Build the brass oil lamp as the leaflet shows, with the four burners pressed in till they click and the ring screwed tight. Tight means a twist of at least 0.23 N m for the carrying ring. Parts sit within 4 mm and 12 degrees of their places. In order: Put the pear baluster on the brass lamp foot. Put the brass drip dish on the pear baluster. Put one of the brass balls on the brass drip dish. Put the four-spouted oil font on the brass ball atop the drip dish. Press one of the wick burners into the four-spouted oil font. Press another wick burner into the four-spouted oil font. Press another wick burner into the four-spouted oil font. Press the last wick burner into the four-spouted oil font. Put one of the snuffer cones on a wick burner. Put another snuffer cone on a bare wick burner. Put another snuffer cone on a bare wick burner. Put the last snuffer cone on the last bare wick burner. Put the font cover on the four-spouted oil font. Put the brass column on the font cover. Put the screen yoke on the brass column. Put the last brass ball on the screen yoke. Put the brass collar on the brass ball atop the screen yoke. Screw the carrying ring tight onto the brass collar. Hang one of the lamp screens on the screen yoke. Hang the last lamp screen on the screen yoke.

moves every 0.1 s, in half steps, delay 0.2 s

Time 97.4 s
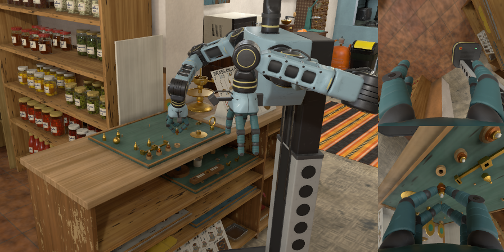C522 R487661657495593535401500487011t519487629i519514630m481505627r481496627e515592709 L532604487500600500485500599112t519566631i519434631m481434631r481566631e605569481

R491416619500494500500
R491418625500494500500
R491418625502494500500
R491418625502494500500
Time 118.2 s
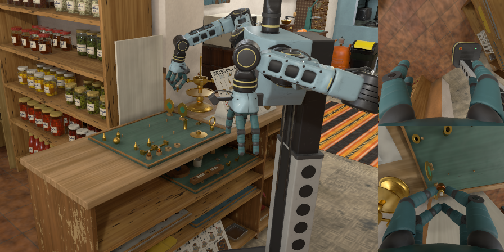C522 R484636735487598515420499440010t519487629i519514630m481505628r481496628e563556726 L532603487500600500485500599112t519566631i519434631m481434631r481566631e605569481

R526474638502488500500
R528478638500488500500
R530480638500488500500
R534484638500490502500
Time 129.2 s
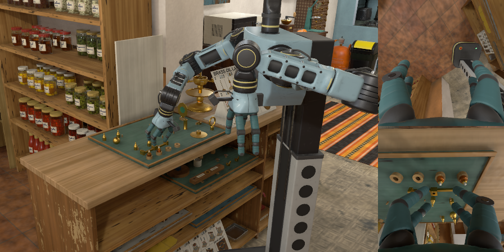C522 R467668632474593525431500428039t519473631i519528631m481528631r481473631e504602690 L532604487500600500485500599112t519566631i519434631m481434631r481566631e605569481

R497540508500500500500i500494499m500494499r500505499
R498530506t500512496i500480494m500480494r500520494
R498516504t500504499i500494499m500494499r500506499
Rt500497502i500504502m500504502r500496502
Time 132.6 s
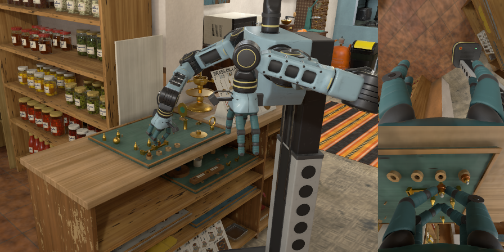C522 R466667634474593525431500428011t518487629i519514631m481505628r481495627e503600691 L532604487500600500485500599112t519566631i519434631m481434631r481566631e605569481

hold
hold
hold
R495478512500494500500
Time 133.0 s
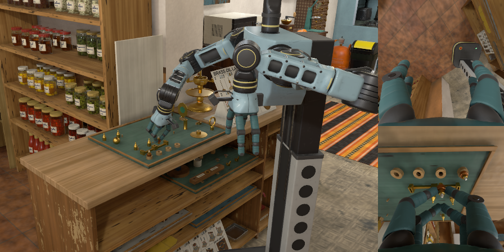C522 R466665634474593525431500428011t518488629i519514631m481505628r481495627e503600692 L532604487500600500485500599112t519566631i519434631m481434631r481566631e605569481

R490456529500490500500
R482436561500486500500
R479430594498482500500
R485432621498482500500
R494436635498482500500
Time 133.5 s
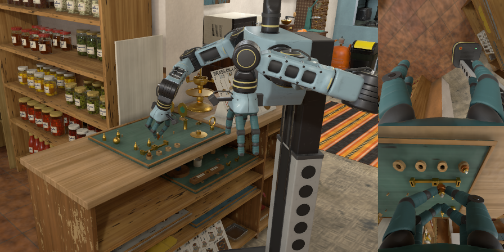C522 R464658639473593523435500424011t518488629i519514631m481505628r481495627e506595699 L532604487500600500485500599112t519566631i519434631m481434631r481566631e605569482

R510442642500482500500
R520446643500484500500
R532450642500484500500t501525487i499458468
R542454639500484500500
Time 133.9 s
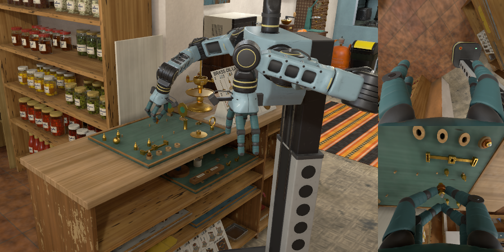C522 R463648660470594519444499417011t518488629i519514631m481505628r481495627e520583716 L532604487500600500485500599112t519566631i519434631m481434631r481566631e605569482

R550456639500486500500
R556458636500486500500
R560460636500486500500e648418519
R566462634500486500500e651426503
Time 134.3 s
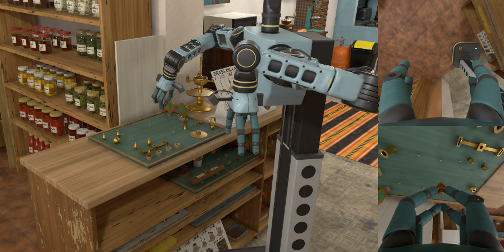C522 R468642679469594516450498413011t519487630i519514631m481505628r481495627e537573725 L532604487500600500485500599112t519566631i519434631m481434631r481566631e605569481

R570462631500488500500
R576464629500488500500
R578466629500488500500
R580466629500486500500e617456457
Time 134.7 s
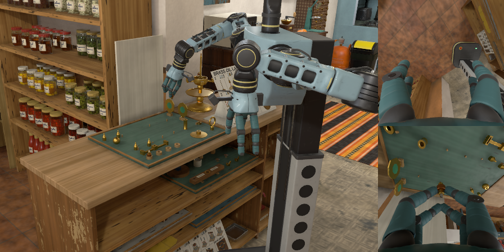C522 R480635703467594513458498409011t519487630i519514631m481505628r481495627e566557725 L532604487500600500485500599112t519566631i519434631m481434631r481566631e605569481

R579468627500486500500e605468454
R581470626500486500500e593482455
R583472626500488500500e579494458
R585472626500488500500e569506463
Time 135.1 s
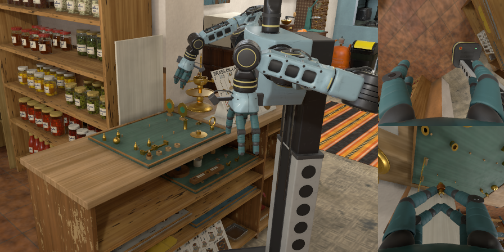C522 R491630721466594510464497407011t519487630i519514631m481505628r481495627e580552720 L532603487500600500485500599112t519566631i519434631m481434631r481566631e605569481

R587476624500486500500
R587478624500486500500
R585480624500486500500
R585482624500486498500
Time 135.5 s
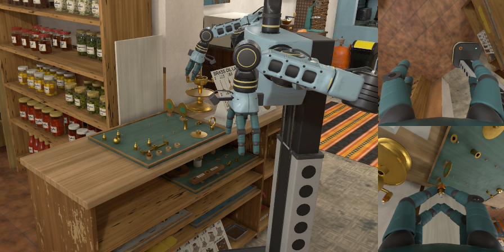C522 R506626744465593507472497404011t519487630i519514631m481505628r481495627e594553713 L532603487500600500485500599112t519566631i519434631m481434631r481566631e605569481

R583486624500484498500
R581492626500484498500
R576502629500482500500
R568512629500482500500
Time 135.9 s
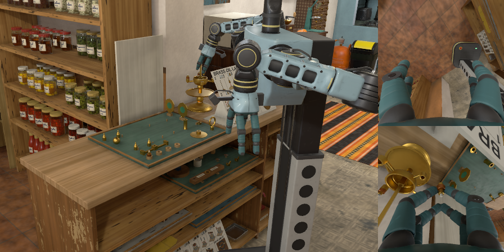C522 R518623761465594504479496402011t519487630i519514631m481505628r481495627e596557713 L532603487500600500485500599112t519566631i519434631m481434631r481566631e605569481

R549532615500482498500
R527548594502484498500
R509554564502488498500
R499548536504492498500
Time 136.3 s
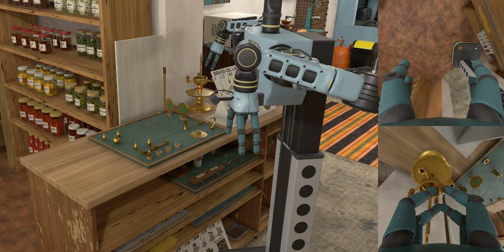C522 R530624781464593499489494401011t519487630i519514631m481505628r481495627e590564718 L532603487500600500485500599112t519566631i519434631m481434631r481566631e605569481

R497532514
hold
hold
hold
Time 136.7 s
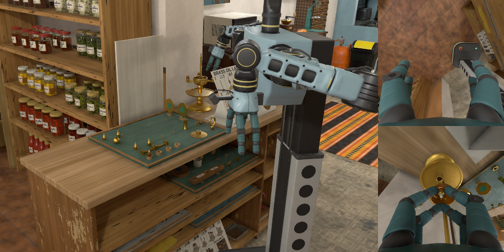C522 R531633790465593497495495400011t519487630i519514631m481505628r481495627e581570722 L532603488500600500485500599112t519566631i519434631m481434631r481566631e605569481

hold
hold
Ri499459468
hold
R498498496
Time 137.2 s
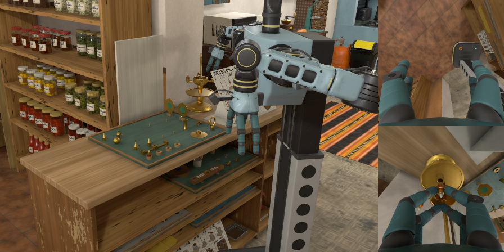C522 R531633790465594498494495400011t519487630i519514631m481505628r481495627e581570722 L532603488500600500485500599112t519566631i519434631m481434631r481566631e605569481

hold
hold
hold
hold
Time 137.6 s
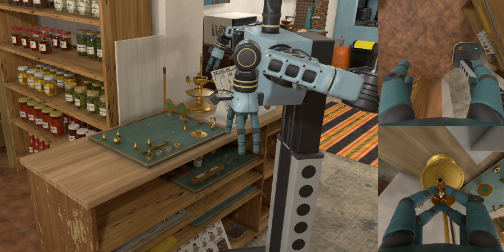C522 R531633790465594498494495400011t519487630i519514630m481505628r481495627e582570722 L532603487500600500485500599112t519566631i519434631m481434631r481566631e605569481

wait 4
R502502498504500502500
R502504498506502502500i499459468
R502508498
R502510498
R502514498
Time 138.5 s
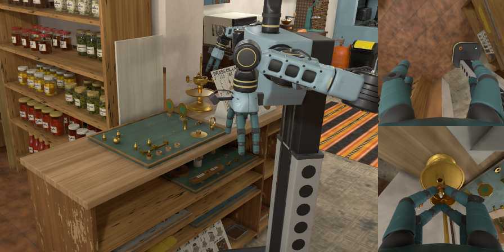C522 R531634789465594499494497400011t519487630i519514630m481505628r481495627e583570722 L532603488500600500485500599112t519566631i519434631m481434631r481566631e605569481

R500514500i499459468
R500516500i499459468
R500514500i499459468
R500514498i499459468
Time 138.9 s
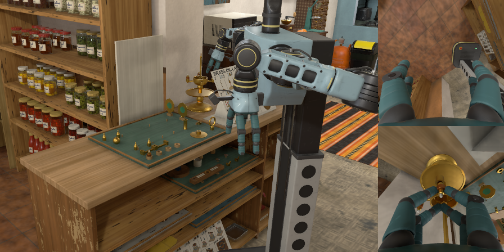C522 R531636789464593500494498400011t519487630i519514630m481505628r481495627e583571722 L532603487500600500485500599112t519566631i519434631m481434631r481566631e605569481

R500514498i499459468
R500512498i499459468
R500510498i499459468
R500508498i499459468
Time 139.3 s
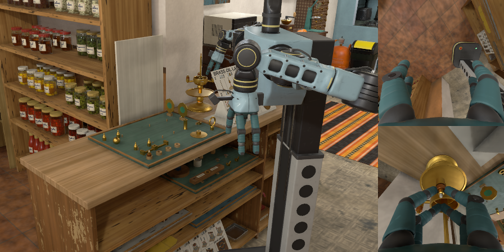C522 R531638790464593500494498400011t519487630i519514630m481505628r481495627e583571722 L532603488500600500485500599112t519566631i519434631m481434631r481566631e605569481

Ri499459468
Ri499459468
Ri499459468
Ri499459468
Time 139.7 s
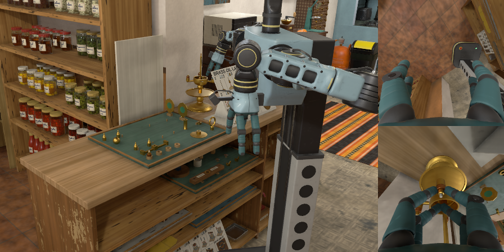C522 R531639789465593501493498400011t519487630i519513630m481505628r481495627e583572722 L532604487500600500485500599112t519566631i519434631m481434631r481566631e605569481

Ri499459468
Ri499459468
Ri499459468
Ri499459468
R498502500i499459468
R498498500i499459468
R498494500i499459468
R498490500i499459468
R500490500i499459468
Ri499459468
Ri499459468
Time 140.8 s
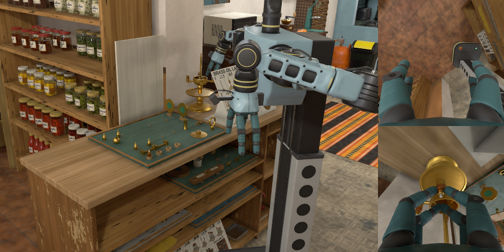C522 R531638789465594500494498400011t519487630i519513630m481505628r481495627e583572722 L532603488500600500485500599112t519566631i519434631m481434631r481566631e605569481

Ri499459468
Ri499459468
Ri499459468
Ri499459468
Ri499459468
Rt500521490i499465476m500474482r500526482
R500498498t500508497i499485493m500489494r500511494
R502500498t500499500i500501500m500501500r500499500
R500502498t500497500i500503500m500503500r500497500
Rt500496500i500504500m500504500r500496500
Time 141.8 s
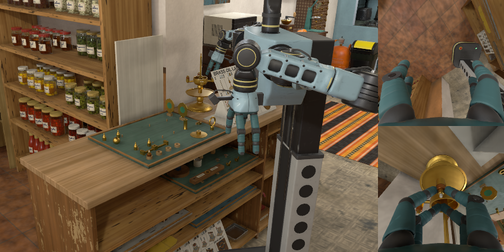C522 R531638790464593500494498400012t519486630i519514630m481505628r481494628e583571722 L532603488500600500485500599112t519566631i519434631m481434631r481566631e605569481

R500498498t500485500i500515500m500518502r500482502
R502494500i500513500m500519502r500481502
R506476500t500491500m500516502r500484502
R512458497m500509501r500491501
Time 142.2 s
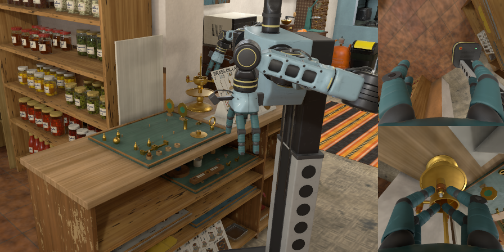C522 R531638789464593500494498400032t519475631i519524631m481516629r481484629e583571722 L532603488500600500485500599112t519566631i519434631m481434631r481566631e605569481

R514440493502502496500i500501500m500505501r500495501
R513432487499506492500
R499438462499512486500
R481452433499518482500m500501500e529438480
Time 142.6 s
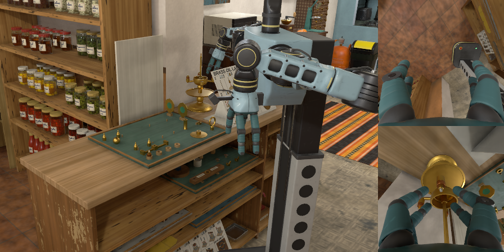C522 R532633789465594501493498400043t519470631i519530631m481528631r481472631e585569721 L532603488500600500485500599112t519566631i519434631m481434631r481566631e605569481

R461472401497520480500m500501500r500499500
R445488380497522480500
R436502368495522484500
R432510365495522486500
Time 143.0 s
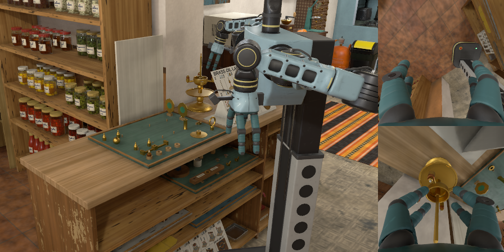C522 R531625781474596503485499401043t519470631i519530631m481529631r481471631e589560718 L532603488500600500485500599112t519566631i519434631m481434631r481566631e605569481

R430516365495522490500
R428520365495522492500
R428524365495520492500
R426526365496520494500
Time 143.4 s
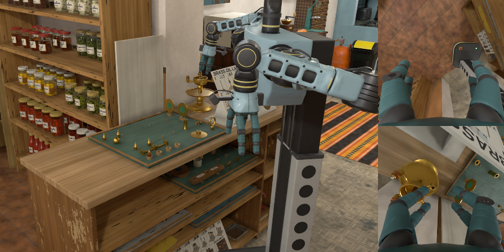C522 R519626758483598505471500404043t519470631i519530631m481529631r481471631e590551715 L532603487500600500485500599112t519566631i519434631m481434631r481566631e605569481

R428526367496520494500
R428528367496520496500
R430528367498520498500
R430530367498518500500
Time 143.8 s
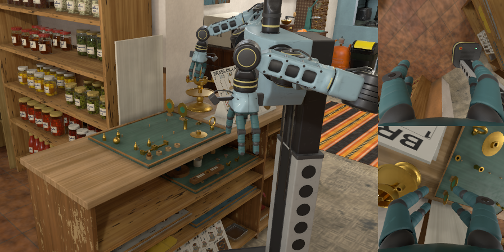C522 R509629739487599505461500408043t519470631i519530631m481529631r481470631e585548717 L532603487500600500485500599112t519566631i519434631m481434631r481566631e605569481

R432530367498518500500
R434530368498518500500e412544534
R436530368498518502500
R436530366500518502500
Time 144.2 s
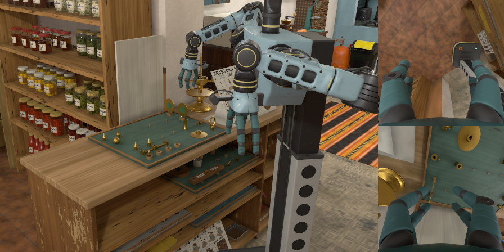C522 R496635716489599506451500413043t519470631i519530631m481529631r481470631e569551723 L532603487500600500485500599112t519566631i519434631m481434631r481566631e605569481

R438530366500516504500
R440532366500516504500
R442532364500516504500
R444534364502516506500
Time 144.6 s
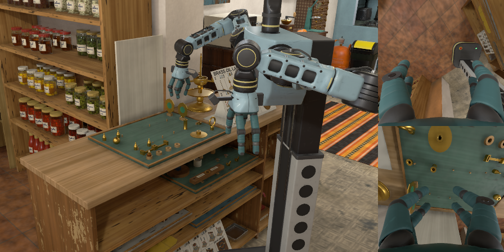C522 R485640695490599508443500418043t519470631i519530631m481529631r481470631e551562727 L532603487500600500485500599112t519566631i519434631m481434631r481566631e605569481

R448534363502516506500
R450534363502514506500
R452536361504514506500
R454536361505512508500e383586412
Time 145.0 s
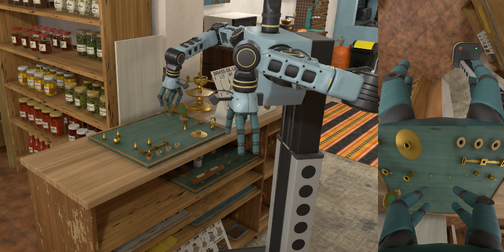C522 R476645673489599510435500424043t519470631i519530631m481529631r481470631e530578722 L532604487500600500485500599112t519566631i519434631m481434631r481566631e605569481

R456540361507512510500
R456542363507510510500
R458546365509510509500
R460550367509508511500
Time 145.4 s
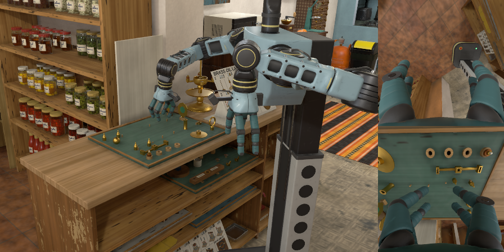C522 R468652651486598514430501429043t519470631i519530631m481529631r481470631e512592707 L532604487500600500485500599112t519566631i519434631m481434631r481566631e605569481

R463554376511508513500
R468558392511506515500
R476554422511504515500
R485546453511502513500
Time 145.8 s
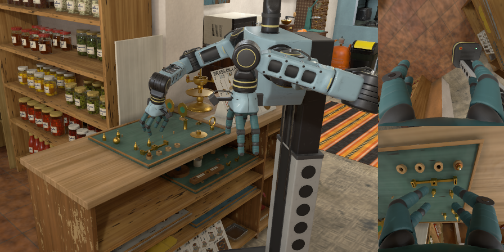C522 R461660630482596521426501433043t519470631i519530631m481529631r481470631e501601686 L532604487500600500485500599112t519566631i519434631m481434631r481566631e605569481

R491532481
hold
hold
hold
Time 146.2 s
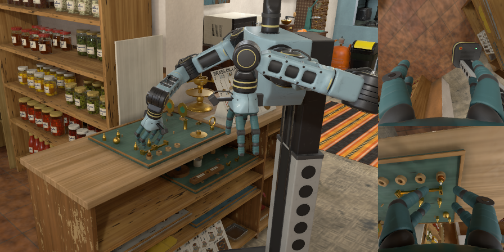C522 R458667622477594527425501434043t519470631i519530631m481529631r481470631e499604677 L532604487500600500485500599112t519566631i519434631m481434631r481566631e605569482

hold
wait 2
R502498504
R504500506
hold
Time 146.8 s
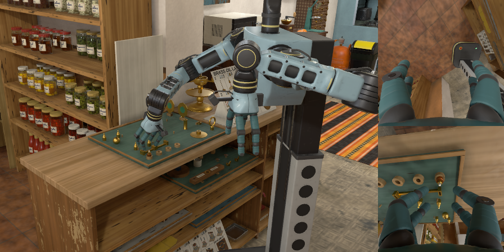C522 R457667622477593527425500434043t519470631i519530631m481529631r481470631e499605677 L532604487500600500485500599112t519566631i519434631m481434631r481566631e605569481

hold
hold
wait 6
R498512504t500504500i500495500m500495500r500505500
R496526506
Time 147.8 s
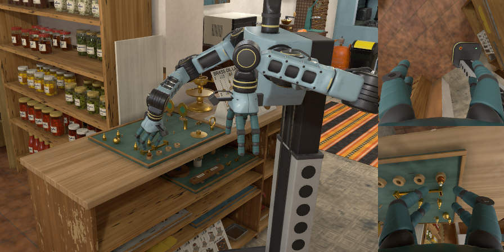C522 R458667622477593527425500434043t519470631i519530631m481529631r481470631e499605678 L532604487500600500485500599112t519566631i519434631m481434631r481566631e605569482

R497540508500500502500t500504500m500495500
R495546510t500504500i500496500m500496500r500504500
R497540510t500504500
R497530508t500506499i500489497m500489497r500511497
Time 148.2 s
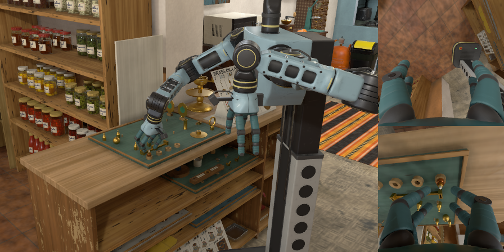C522 R457672623476593527425500434033t519475631i519525631m481524631r481475631e500606677 L532604487500600500485500599112t519566631i519434631m481434631r481566631e605569482

R498516506t500501500i500499500m500499500r500501500
Rt500508498i500487496m500487496r500513496
Rt500499501i500503501m500504501r500497501
R502500502
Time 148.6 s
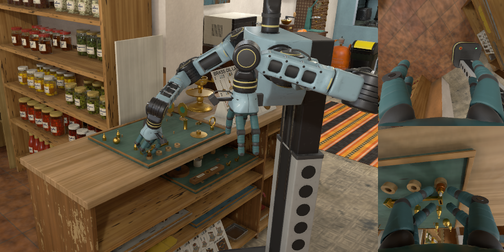C522 R456676624476593527425500434021t519480630i519518629m481517630r481482630e501607677 L532604487500600500485500599112t519566631i519434631m481434631r481566631e605569481

Ri500507502r500493502
hold
Rt500511500i500490501m500489501r500510501
Rt500507498i500490497m500490497r500510497
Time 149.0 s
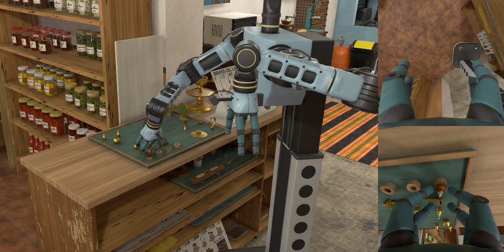C522 R456677624476593527425500434026t519478631i519521630m481521631r481479631e501607677 L532604487500600500485500599112t519566631i519434631m481434631r481566631e605569481

Rt500503500i500497500m500497500r500503500
Rm500496500r500504500
Rt500499501i500502501m500498502r500502502
Rm500497501r500503501
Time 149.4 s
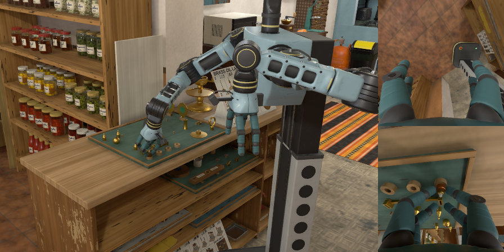C522 R456677624476593527425500434016t519484631i519516630m481514630r481486630e501607677 L532604487500600500485500599112t519566631i519434631m481434631r481566631e605569482

Rt500509497i500487496m500489496r500511496
Rt500521490i500471485m500474484r500526484
Rt500529483i500460472m500464472r500536472
Rt500528484i500460471
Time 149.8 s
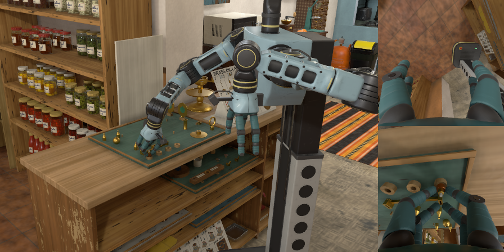C522 R456677624476593527425500434012t519486630i519514631m481506629r481494629e501607677 L532604487500600500485500599112t519566631i519434631m481434631r481566631e605569482

hold
Rr500531475
Rt500526485
Ri500460471
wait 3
R500496502
R500490502e494490500
R500482502
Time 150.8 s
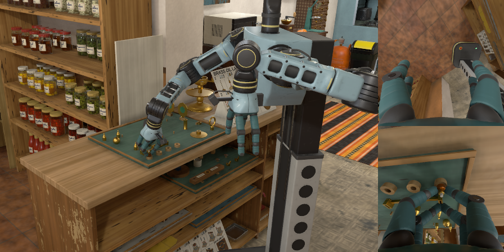C522 R456677624476593527425500434011t519487630i519514630m481505628r481495628e501607677 L532604487500600500485500599112t519566631i519434631m481434631r481566631e605569481

R502474502
R502464502
R502458502
R502456502
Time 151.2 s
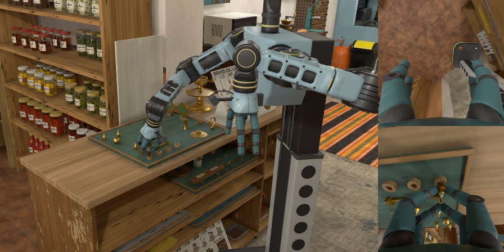C522 R456674624476593527425500434011t519487630i519514630m481505628r481495628e500606677 L532604487500600500485500599112t519566631i519434631m481434631r481566631e605569482

R500460502
R502468502
R502478502
hold
